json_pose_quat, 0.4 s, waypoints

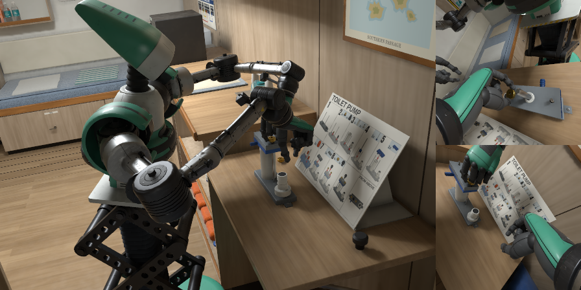R 489 -142 1043, 0 -1 -100, 65 76 -1, 10, tips 15 29 124, 15 65 125, 7 43 74, -10 40 66, -22 39 59. L 442 94 990, -2 0 -100, 58 82 -1, 2, tips 3 -36 124, 28 -60 126, 7 -45 70, -10 -42 62, -21 -41 56. Base. Camera 434 -1132 1550, -13 90 -42, 99 9 -10
{"right": {"position": [0.489, -0.142, 1.043], "rotation": [0.000, 0.344, 0.939, -0.003], "gripper": 0.010, "thumb": [0.015, 0.029, 0.124], "index": [0.015, 0.065, 0.125], "middle": [0.007, 0.043, 0.074], "ring": [-0.010, 0.040, 0.066], "little": [-0.022, 0.039, 0.059]}, "left": {"position": [0.442, 0.094, 0.990], "rotation": [0.007, -0.303, -0.953, 0.002], "gripper": 0.002, "thumb": [0.003, -0.036, 0.124], "index": [0.028, -0.060, 0.126], "middle": [0.007, -0.045, 0.070], "ring": [-0.010, -0.042, 0.062], "little": [-0.021, -0.041, 0.056]}, "base": [0.000, 0.000, 0.000]}

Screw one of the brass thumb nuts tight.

{"right": {"position": [0.490, -0.142, 1.043], "middle": [0.006, 0.044, 0.074]}, "left": {"gripper": 0.011, "thumb": [0.006, -0.027, 0.124], "index": [0.025, -0.068, 0.125], "middle": [0.007, -0.045, 0.069], "little": [-0.022, -0.041, 0.056]}}
